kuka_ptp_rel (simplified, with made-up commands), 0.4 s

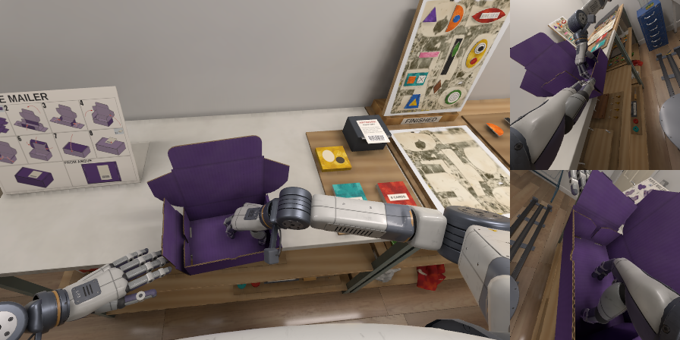R joints 41 37 -78 115 41 -51 10, 387 -11 867, 0 0 -100, 41 91 0, 66, tips 15 6 125, 24 86 126, 6 89 125, -10 40 66, -22 39 60. L joints -46 33 21 133 78 -60 -61, 259 252 904, 11 -17 -98, -51 83 -20, 29, tips 55 -104 74, 27 -144 97, 3 -152 103, -18 -145 97, -40 -122 86. Torso joints 798. Base. Head -6 52. Camera 122 -8 1503, 62 -6 -79, -10 -100 0

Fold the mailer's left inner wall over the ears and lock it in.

R: PTP_REL {A1 0.04, A2 0.10, A3 0.04, A4 0.17, A5 0.04, A6 -0.05, A7 0.04}
R: GRIP(72.2)
R: SET_index({index_x 0.3, index_y 1.4, index_z -0.8})
R: SET_middle({middle_x 0.5, middle_y 1.3, middle_z 0.5})
L: PTP_REL {A1 4.29, A2 4.35, A3 -1.75, A4 -0.66, A5 1.78, A6 -3.48, A7 0.72}
L: GRIP(30.0)
L: SET_middle({middle_x 0.3, middle_y -0.5, middle_z -1.4})
SET_torso({t1 -0.8})
